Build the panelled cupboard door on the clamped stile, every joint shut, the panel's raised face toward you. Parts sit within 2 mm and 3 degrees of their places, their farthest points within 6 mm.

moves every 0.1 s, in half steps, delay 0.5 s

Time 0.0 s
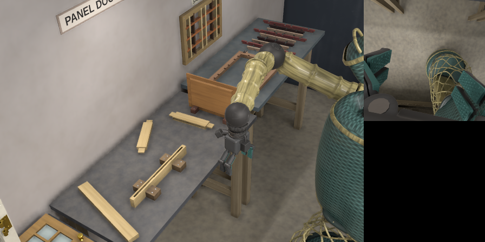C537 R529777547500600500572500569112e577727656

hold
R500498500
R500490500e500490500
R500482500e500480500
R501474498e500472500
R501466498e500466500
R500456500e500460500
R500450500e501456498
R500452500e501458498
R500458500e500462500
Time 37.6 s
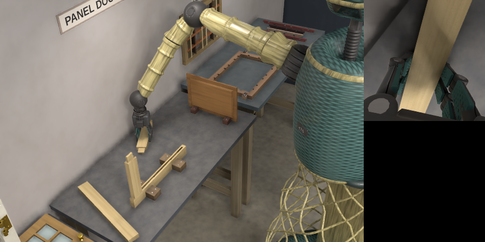C537 R428842675500600500599500488049e501692696

R511440481529486509500e471412422
R514440477532484508500e464414400
R519438474535484508500e464420387
R521438471536486509500
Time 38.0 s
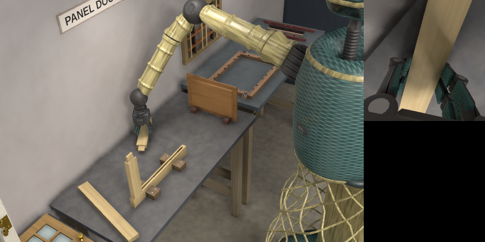C537 R428838675498600505600502491049e501687694

R526440469535486508500
R526442469535486508500
R527446470535486508500
R530450473534486510500
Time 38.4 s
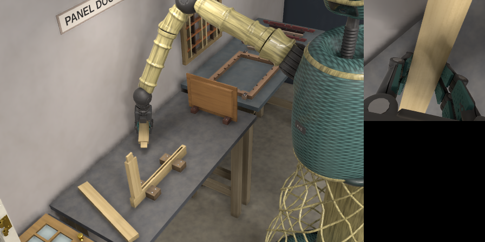C537 R429828673491597522600509501049e495667677

R530454476532486511500e493474424
R533456476532486511500e494478425
R541452464532484511500
R548450454531484513500
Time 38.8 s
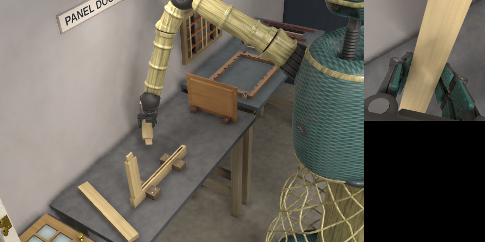C537 R435812666479586547597515517049e490651652

R550456453531482516500
R551464457530482514500
R552476463528480513500
R549486466527480515500
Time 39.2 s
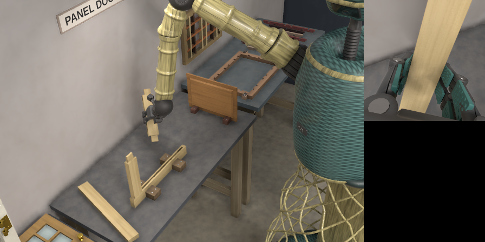C537 R442802660466570563593517532049e489644634

R551492464527480515500
R553496461528478513500
R552504463528478513500
R550514468528478513500
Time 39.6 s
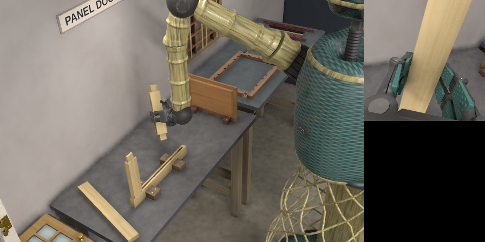C537 R453792650450550571586517549049e487643615

R542524475528480513500
R536532478528482513500
R529534480525484510500e488622427
R523534485519486508500e502610419
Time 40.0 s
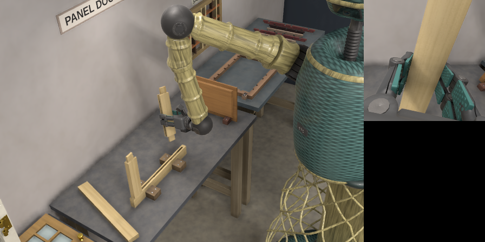C537 R465791642433529569574514566049e483653595

R515528492513490506500e513588422
R507518495507496504500e514552442
R504510498e511526468
R502504501502500501500
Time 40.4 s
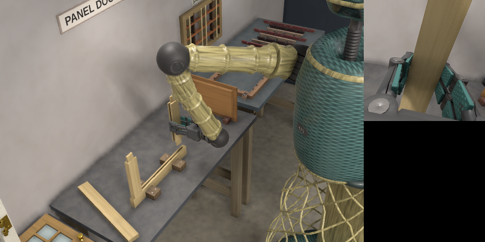C537 R473796637422509562562505578049e477678576

hold
hold
hold
R500500500
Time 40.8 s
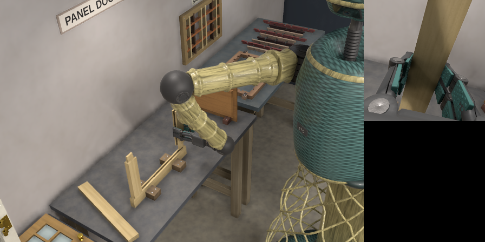C537 R476801635418500557557500582049e479697561

R499502502
R497506503
R497506503
R500506503
R500506503
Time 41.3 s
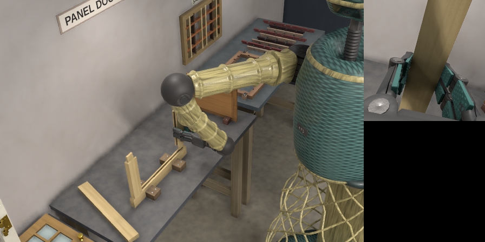C537 R476802635418500557557500582049e479698559

R499506502
R500508500
R502506501
R503504503
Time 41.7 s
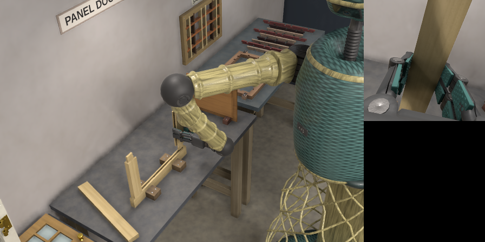C537 R475803636418499557557500582049e479700560

R503504503
R502508501
R500512503
R500514503
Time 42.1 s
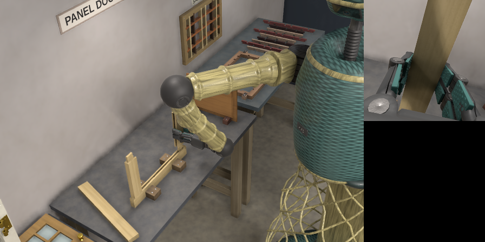C537 R475805636418500557557500582049e478701560

R502516501
R500518500
R497520500
R497522500
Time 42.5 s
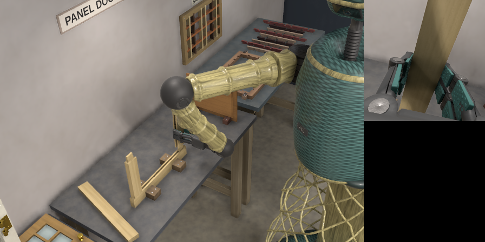C537 R475805636418499557557501582049e478703560

R497522500
R497522500
R497522500
R498524499
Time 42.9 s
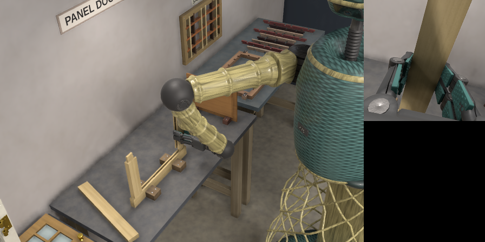C537 R475807636418498557557501582049e478705560

R497524500498500496500
R497524500
R499524502495500496500
R500524500495500496500
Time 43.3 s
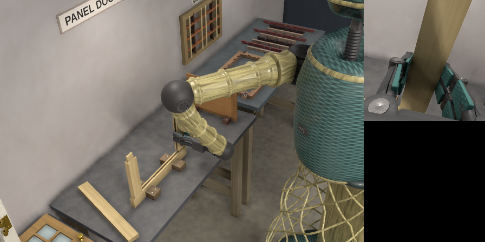C537 R475809636418498557557500582049e478707560

hold
R500514500497500497500
R500510500
R500506500498500499500
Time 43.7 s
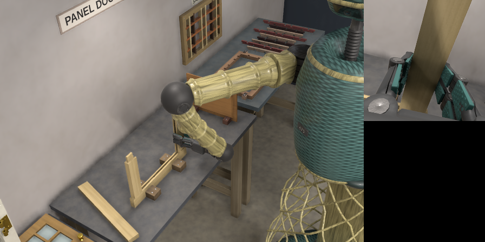C537 R475812636418499557557500582049e478709561

R501504498
hold
hold
R500500500500500500500
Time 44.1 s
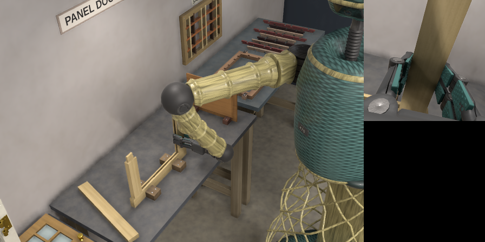C537 R475812636418499557557500582049e478709561

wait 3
R500500500500500500514
R501502498
R501504498
hold
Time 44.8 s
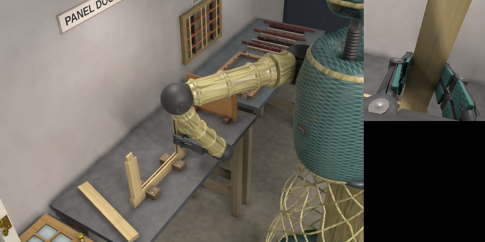C537 R475812636418499557557500582049e478709561

R501500498
R507500495
R516500490498500499500
R528500482497502497500
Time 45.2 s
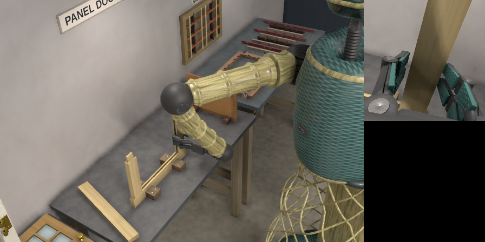C537 R475812636418500557557500582063e478709561

R540500476497506495500
R553502471495512491500
R560502475492518485500
R560498487490522481500
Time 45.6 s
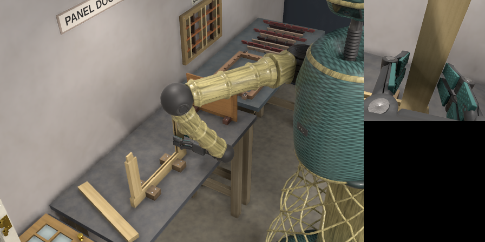C537 R475813636418500557557500582063e478709560

R555496506489524475500
R545494530489524473500
R530490551490524474500
R518486567489522473500
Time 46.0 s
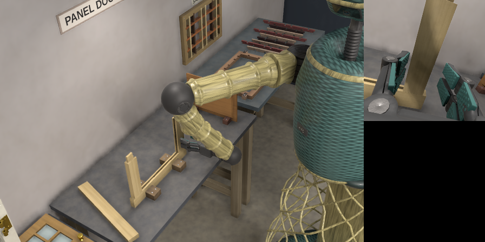C537 R486813630422507562562499578063e479707559

R507482576489520470500
R500478581489520470500
R499474582489518470500
R498472584489512470500
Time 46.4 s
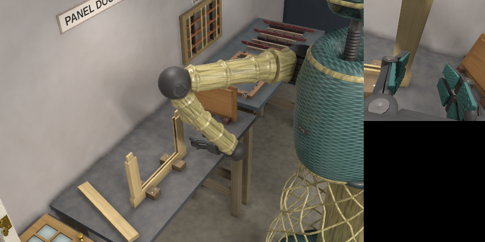C537 R497812633437525573574493567063e477696566

R498468587487510469500
R500464588484508469500
R502460588482504469500
R505458585479500472500
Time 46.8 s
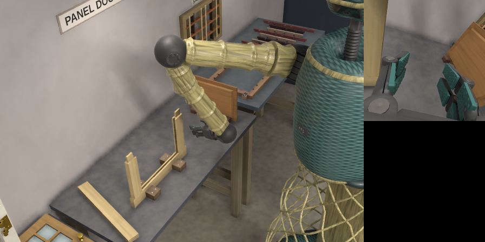C537 R498808650456544579581480556063e475676587

R508456582478496474500
R510454579474496475500
R513454576474494478500
R515456572471494481500
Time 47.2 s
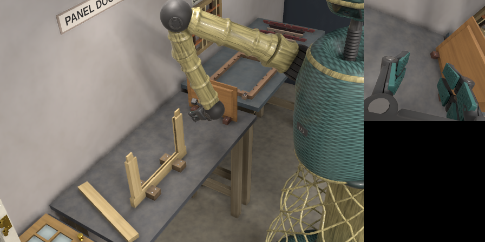C537 R498802666472559576579469553063e482653609

R519456568470494483500
R523456563469494484500
R528458557467494486500
R531460554468496489500
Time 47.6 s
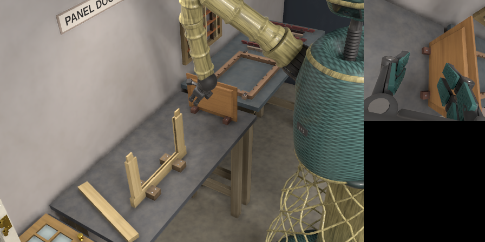C537 R500792687485578560569464563063e497631628

R533466551468496492500
R535480545468496492500
R536494538470498493500
R530506527475500492500
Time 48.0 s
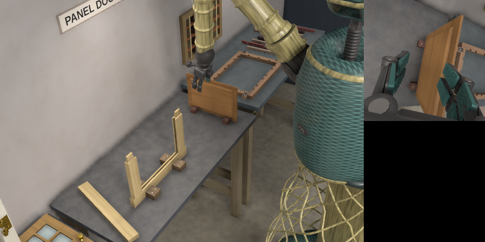C537 R505783701493592539561473575063e515616641

R520512517484500494500e503516537
R511514506491500498500e498516524
R504512501496500499500e497512516
hold
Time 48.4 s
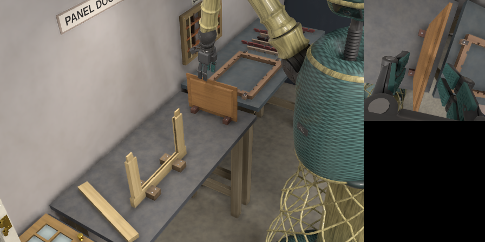C537 R512777712498599514557489581063e530610655

hold
hold
R500506497
R500514497
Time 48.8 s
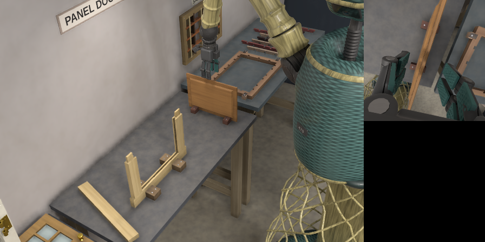C537 R516780715501600502557498582063e533612664

R501528498
R501542498
R500556497
R500564497
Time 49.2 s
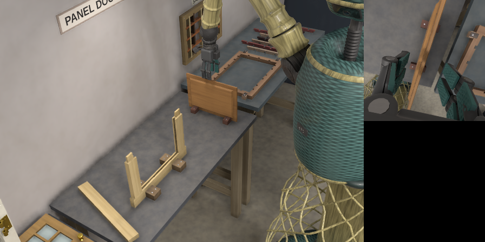C537 R516780715501600502557498582063e533613665

R501558496
R503546497
R503530497
R500518497
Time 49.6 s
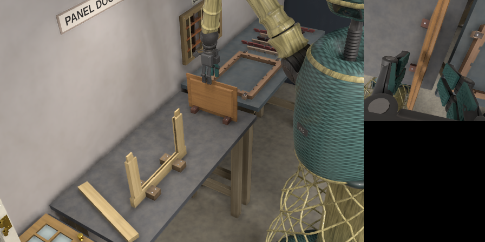C537 R516788715502600502557497582063e531617670

R500506497
hold
hold
R501498498500500500460
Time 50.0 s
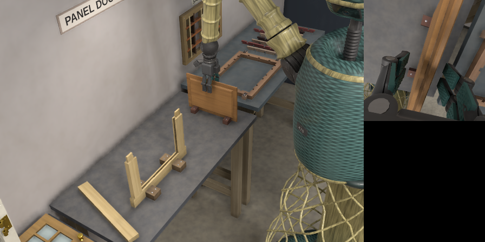C537 R516800715502600502557498582063e528626679

R500498500500500500460
R500500500500500500460
R501500498500500500460
R501498498500500500473
hold
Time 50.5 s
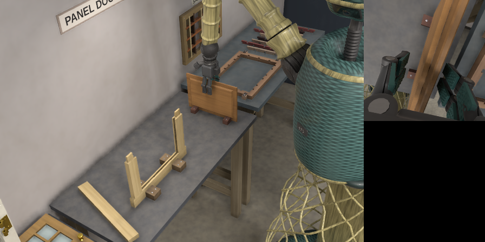C537 R516802714501600502557498582063e527628681

hold
hold
R501496498
R501490498
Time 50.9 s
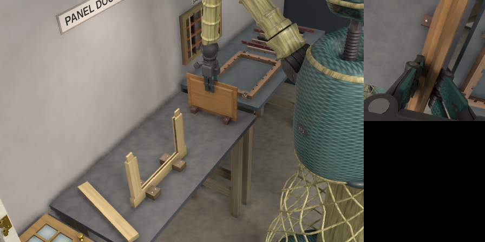C537 R516802714502600502557498582014e527628681

R500476497
R497458495500496500500
R490442487500492500500
R481428476502486501500
R471418463500480500500
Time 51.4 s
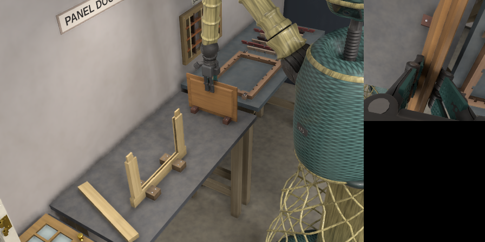C537 R516802714502600502557498582014e527628681

R461418452500476500500
R452420445500472500500
R447424438500470500500e502462419
R444426436500470500500e505466421
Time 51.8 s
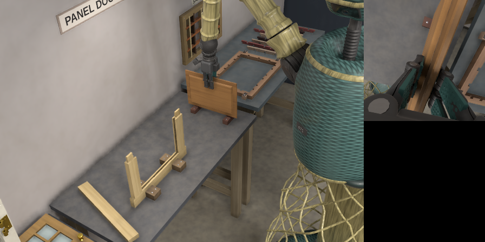C537 R515794714502600501555498584014e529622675

R443432437500470500500e513468428
R442436441500468500500e521470434
R442438439497470500500e521472437
R443436431499470502500e523474438
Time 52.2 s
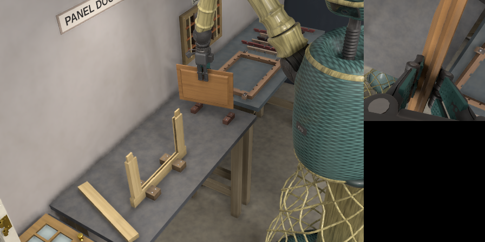C537 R506777705501600502539498592014e532610657

R445436426499470502500e524476442
R447438423500470500500e525480448
R446440424500468500500e527482452
R446444424499468502500e526484456
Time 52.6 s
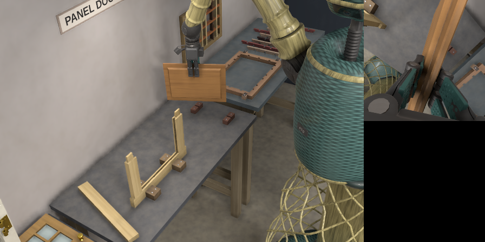C537 R494762691502600502516498599014e534602639

R449448421499470502500e525486461
R450448417499470502500e521490465
R449450414499470502500e518492466
R453454412499470502500
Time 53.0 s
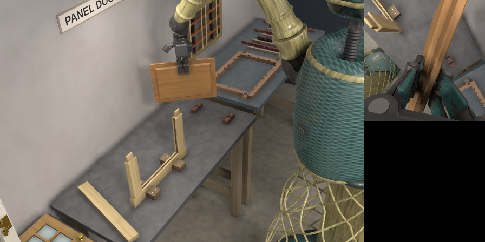C537 R483750677501600501496499600014e539597626

R455458410497470500500
R456462409497470500500
R459466406499470502500
R464472400499470502500
